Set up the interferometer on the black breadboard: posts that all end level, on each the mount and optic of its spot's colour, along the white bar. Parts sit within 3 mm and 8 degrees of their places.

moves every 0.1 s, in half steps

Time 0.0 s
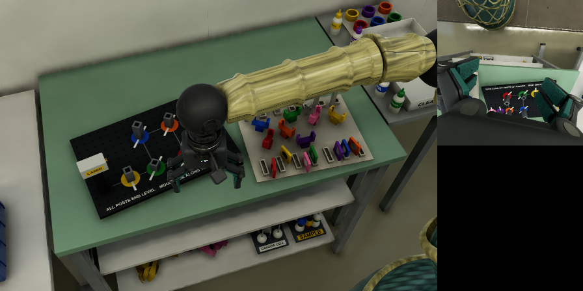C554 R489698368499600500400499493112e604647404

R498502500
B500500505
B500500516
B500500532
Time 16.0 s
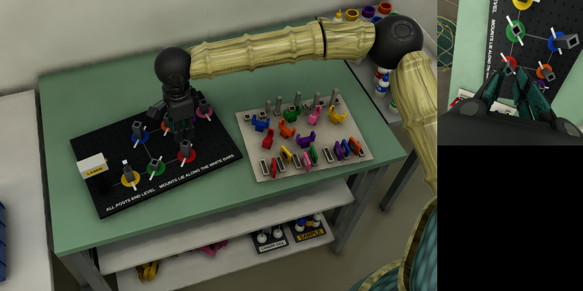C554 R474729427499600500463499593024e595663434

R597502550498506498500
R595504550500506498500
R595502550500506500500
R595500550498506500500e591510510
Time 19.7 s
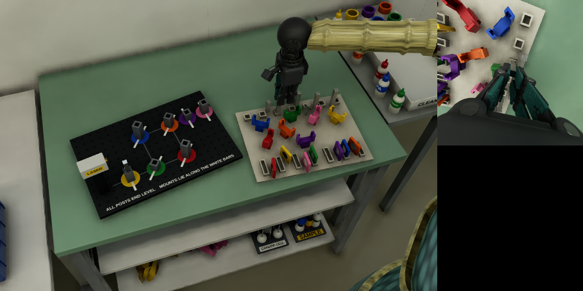C554 R544740465500600500479500598011e661675436

R494456499500502500500
R486438495
R468430483500506500500
R447436470500510500500
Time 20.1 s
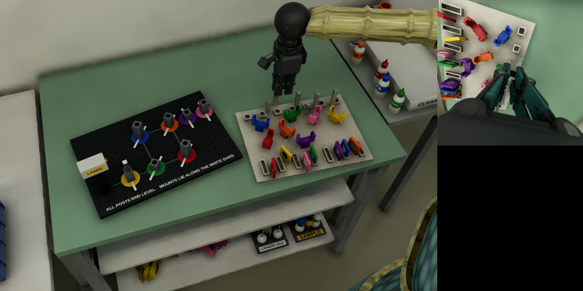C554 R539727462500600500482500598011e658669435

R424448460500512500500
R410464452500514500500e423470506
R405484448500516500500
R403498446500518500500
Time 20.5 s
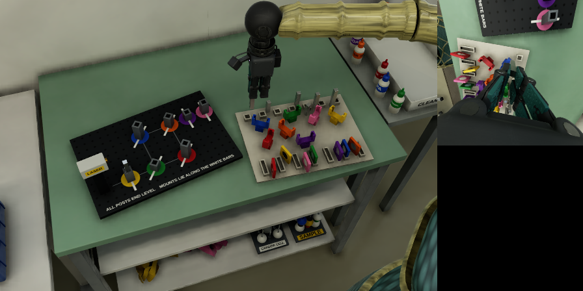C554 R520720451500600500493500600011e642662436

R403502446500516500500
R401502445500516502500
R399502445500516502500
R401502447500516502500
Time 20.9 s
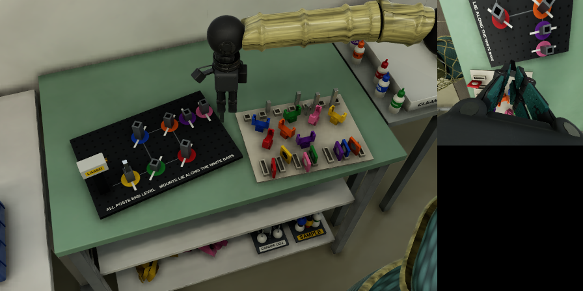C554 R498720439500600500506500600011e621657435

R403502446500516502500e405490488
R401502445500518500500e403492484
R405502448500518500500
R405504446500516502500
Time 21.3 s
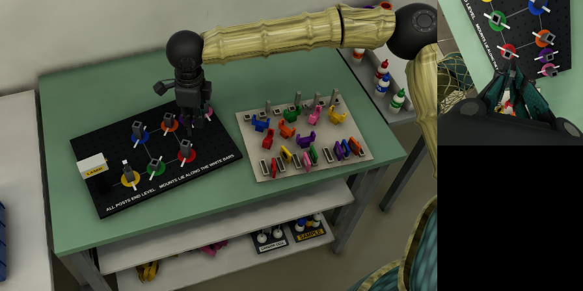C554 R479720428501600500517500599011e600654431

R405510446502516502500
R409520448502516502500
R420536455500514502500
R439546465500510502500
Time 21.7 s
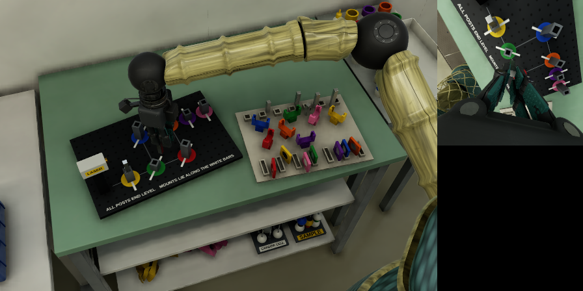C554 R458725415501600500529500596011e580655425

R464542482500506502500
R485528492
R496514498
hold
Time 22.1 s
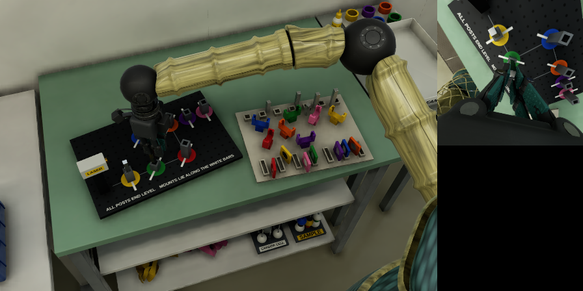C554 R454730413500600500531500595011e574658424

hold
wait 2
R506500503
R506500505
hold
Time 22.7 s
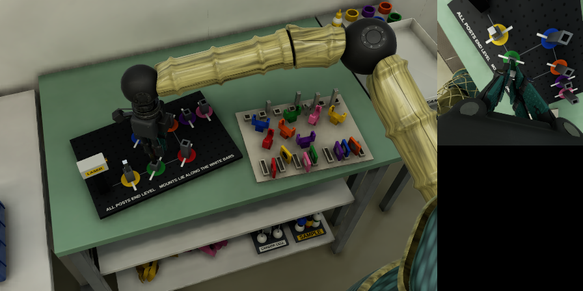C554 R455730413500600500531500595011e574658424

hold
hold
R502504500
R502508500
R502510500498500502500
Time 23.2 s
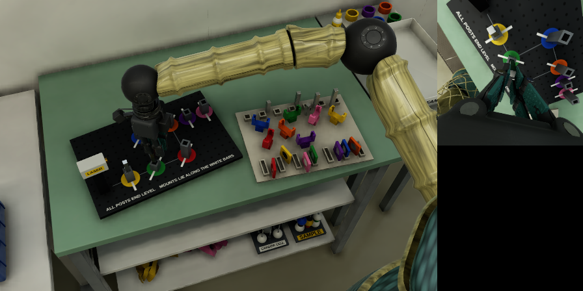C554 R455731413500600500531500595011e574658424

R500510500
R502510500
R500510500
R500510500
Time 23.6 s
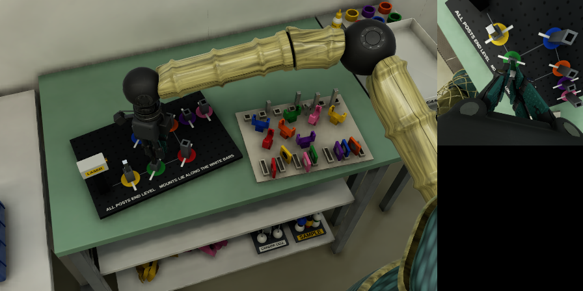C554 R455733413499600499531501595011e574659425

R500512500
R502512500
R502510502
R502510502
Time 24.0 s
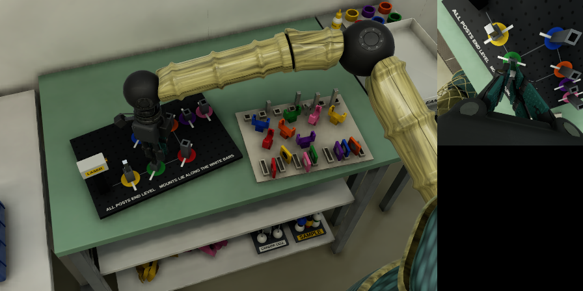C554 R455735413499600499531501595011e574660425

R502512502
R502512500
R502510500
R502508500
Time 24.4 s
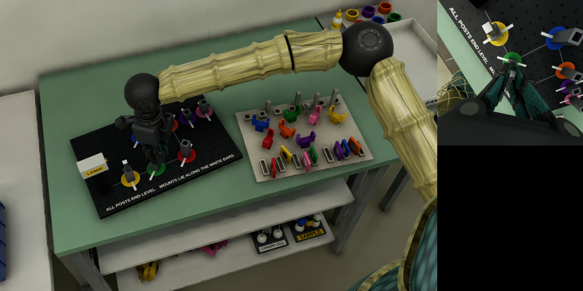C554 R455737413499600499531501595011e574661425

hold
hold
R502502502
hold
hold
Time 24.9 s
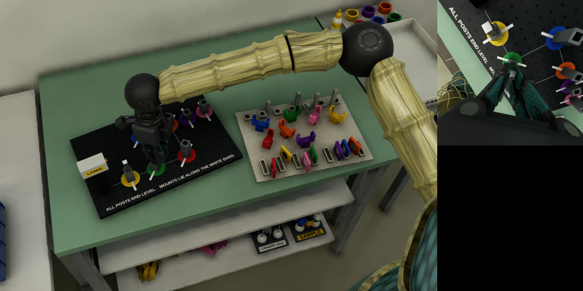C554 R455737413499600499531501595011e574661425

hold
R502502500500500500510
hold
hold
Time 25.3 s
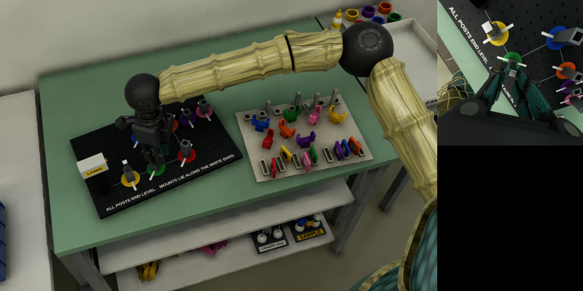C554 R455737413499600499531501595021e574661425

hold
hold
hold
hold
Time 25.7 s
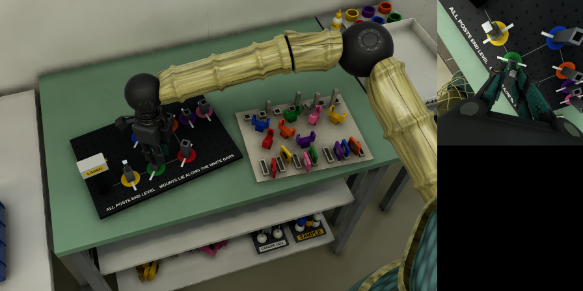C554 R455737413499600499531501595021e574661425

hold
hold
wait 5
R500492502
R500482502
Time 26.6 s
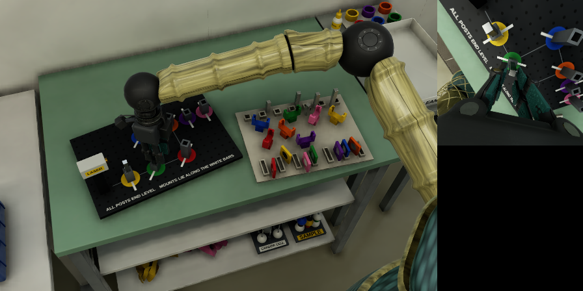C554 R454736413499600499531501595021e574661425

R502468500
R504462502
R515470510500498500500
R530486519500492500503
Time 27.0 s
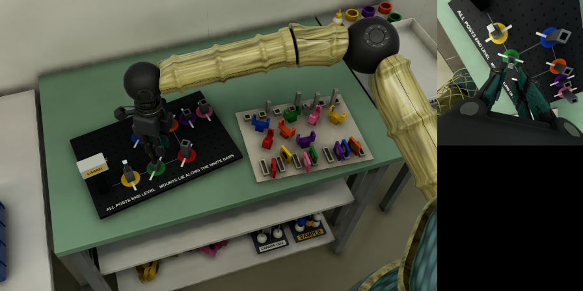C554 R456729414499600499530501596021e576658424

R555498536498486500500
R575502550498484500500
R588502558500482500500
R594500562500478500500
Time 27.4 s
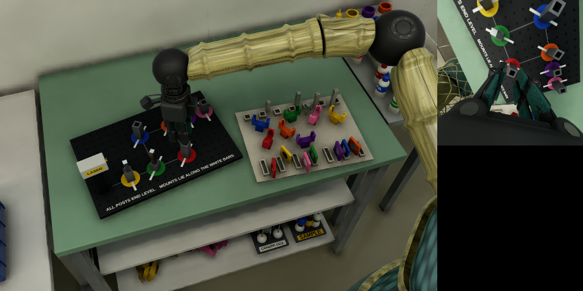C554 R472729425499600499517501599024e591658430

R592502560500478498500
R592504562500478498500
R592502562500478498500
R594500562500478500500
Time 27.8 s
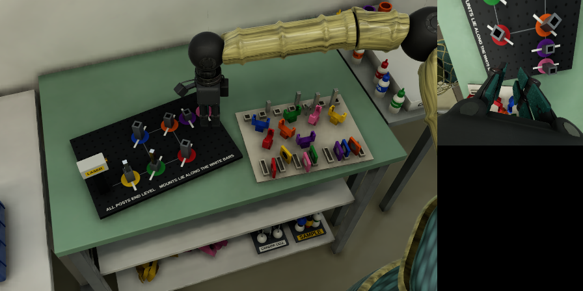C554 R492729439500600499500501600024e610660435

R594502560500478500500
R594504562500478498500
R592506562500480498500e584522507
R590510560500480500500e584528507
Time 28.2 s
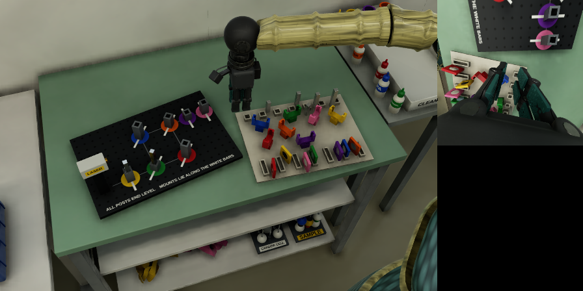C554 R512729452499600500484500599024e630664438

R588526560500478498500
R584538559500480498500
R577550554500482500500
R569552548500484500500
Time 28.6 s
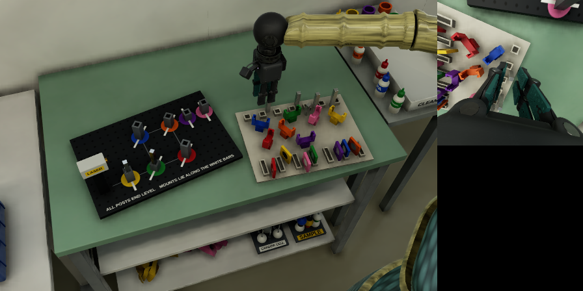C554 R530737464499600500470500595024e646671439

R553542534500488500500
R532528521502492498500
R513516511
R502506504
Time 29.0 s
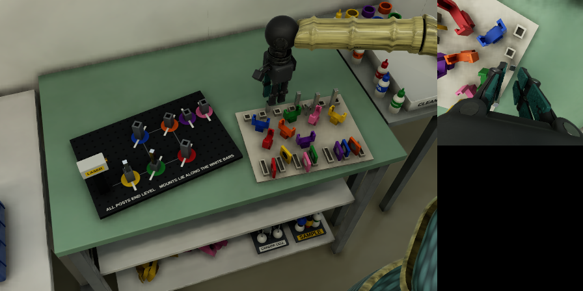C554 R536742468500600501465499594024e653674438

R500502502500500500500
hold
R500504500
R498512500500504500500
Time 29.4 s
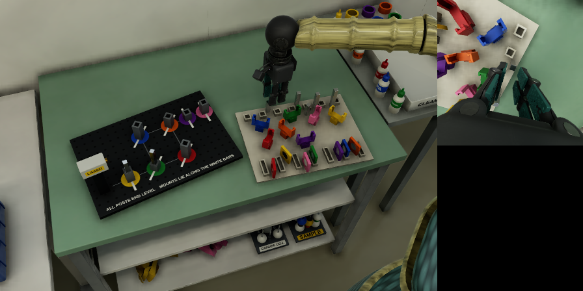C554 R536742468500600501465499594024e653674438

R498520502498508500500
R500524502
R500526502
R500524500
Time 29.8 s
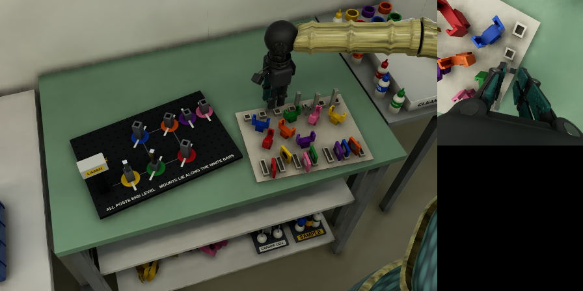C554 R536747468500600500468500595024e652676439

R500520500
R500516502
R500512502
hold
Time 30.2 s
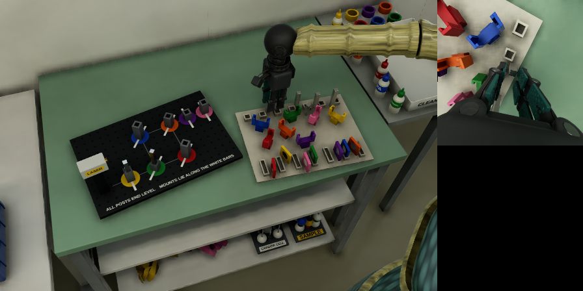C554 R536749468500600500468500595024e652677439

hold
R500502500500500500484
hold
hold
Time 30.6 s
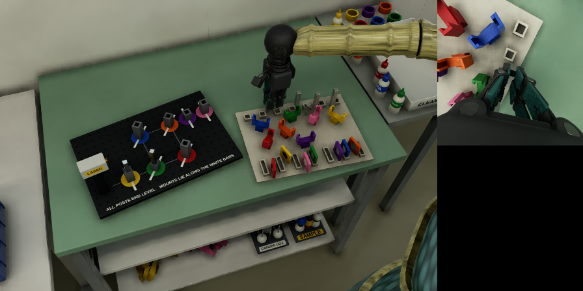C554 R536749468500600500468500595011e652677439

hold
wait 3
R498504502
R496506502
hold
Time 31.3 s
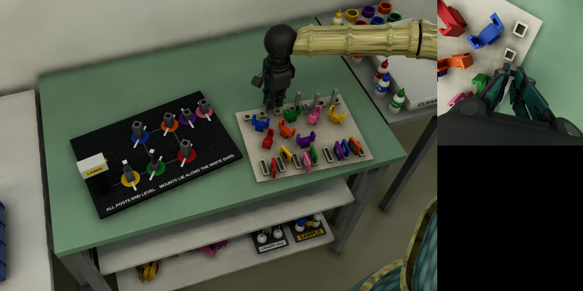C554 R536749468500600500468500595011e652677439

hold
hold
R498496502
R498482500
R496460500
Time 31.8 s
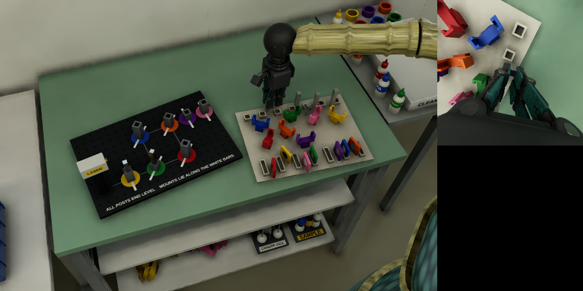C554 R536747468500600500468500595011e652676439

R490444499500502500500e494480495
R469434493500506500500e474474497
R443434486500510500500
R420446479500516500500
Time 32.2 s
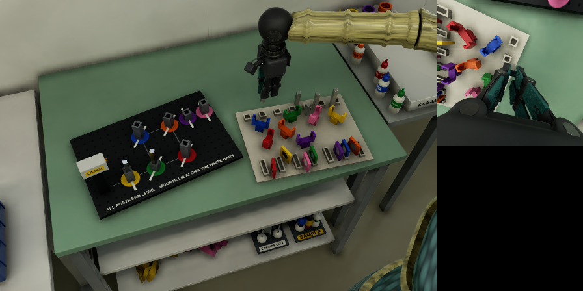C554 R529733466500600500472500596011e647670438

R404462476500518500500
R398482473500520500500
R396496473500520500500
R394502473500522500500
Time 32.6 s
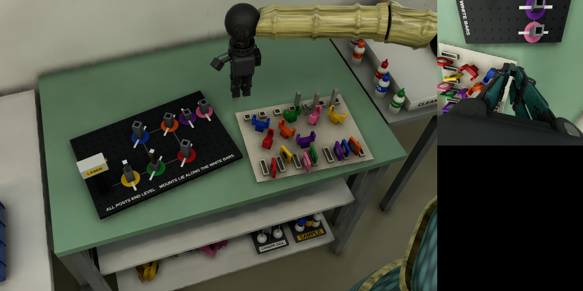C554 R508727460500600500486500599011e626665438

R394504473502522500500
R392504471502520500500
R394504471500520502500e401500488
R394502471500520502500e401506486
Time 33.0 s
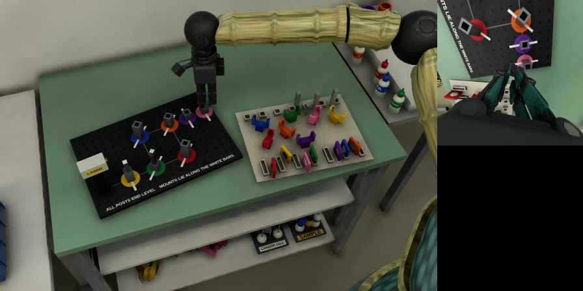C554 R484728453501600500502500600011e604663436

R398502473502520502500
R398502473502520502500
R396502473500520502500
R396502473500520502500
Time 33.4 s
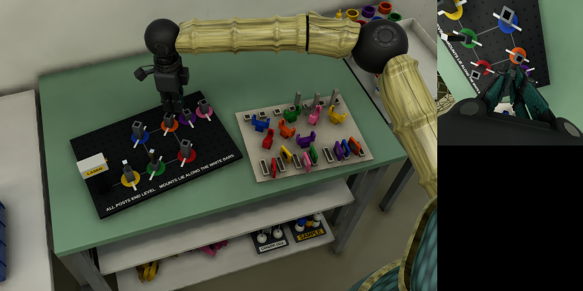C554 R462728447500600499517501598011e581664430

R400504473502520502500
R414504475502518502500
R434508481502514502500
R463512492
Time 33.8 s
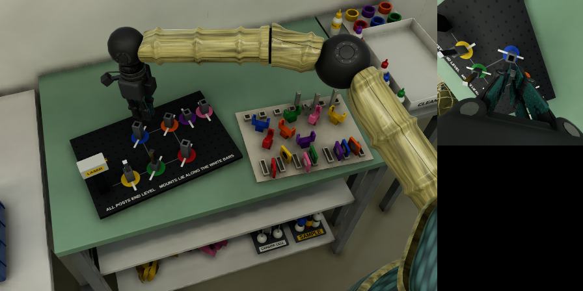C554 R443728441500600499530500595011e562667422

R482516498500504500500
R496512502500502500500
hold
hold
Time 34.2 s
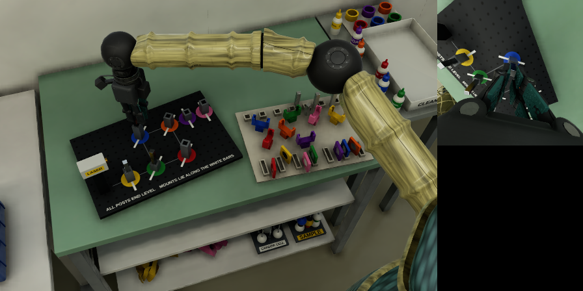C554 R440731440500600500532500595011e559669420

hold
hold
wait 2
R504500502
hold
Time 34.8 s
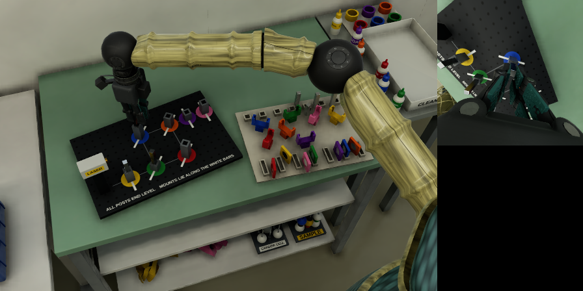C554 R440730440500600500532500595011e560668421

hold
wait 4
R504504500500500502500
R506508501
R506510503498500502500
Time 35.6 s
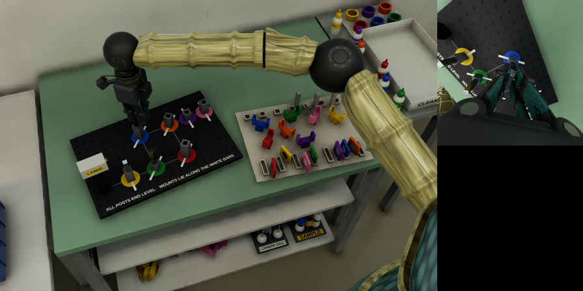C554 R441731441499600500532500595011e561669421

R502512502
R502514500
R502512500
R502510500
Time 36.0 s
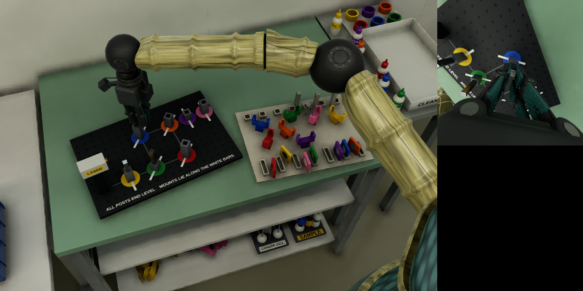C554 R441733441499600499532501595011e561670422

R502512500
R502512500
R502512500
R502512500
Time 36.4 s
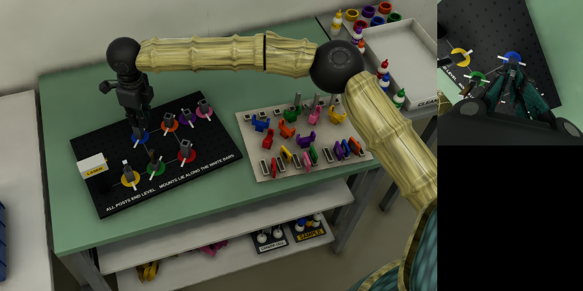C554 R441736441499600499532501595011e561671422

R502512500
R502510500
hold
hold
